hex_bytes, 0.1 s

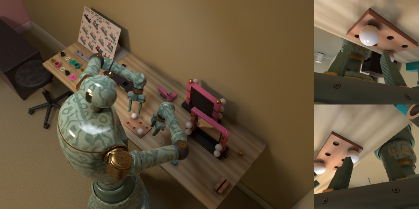R -74 1521 920, -39 92 -7, 17 -1 -99, 53. L -202 1560 1086, -22 75 -63, 95 1 -32, 53. Base. Camera 1641, -3 81 59, 100 3 0

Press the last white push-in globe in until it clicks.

7817818A783A73484C84D7FC7FE7FE7F37F280084C800800800
